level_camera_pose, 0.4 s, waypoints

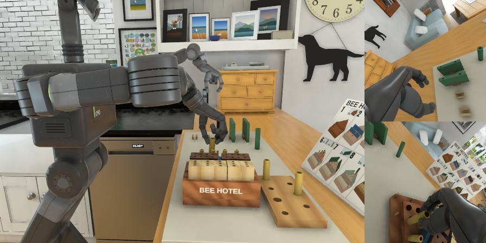R 96 257 807, 1 100 -2, 99 0 17, 13, tips 14 32 124, 21 59 126, 3 60 124, -10 40 66, -21 39 60. L 159 139 1296, 1 100 0, -96 0 -27, 44, tips 15 -17 125, 24 -76 126, 6 -76 125, -10 -40 67, -21 -39 60. Base. Camera 404, -1 23 97, 100 2 0
R524564452501600498599500517013t500500500i500500500m500500500r500500500l500500500 L540535574501600500404500473044t500500500i500500500m500500500r500500500l500500500 B500500500

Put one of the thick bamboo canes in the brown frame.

R524565452501600498599500517000t501512498i500496499m501494500r501500500 Li499499500l499500500
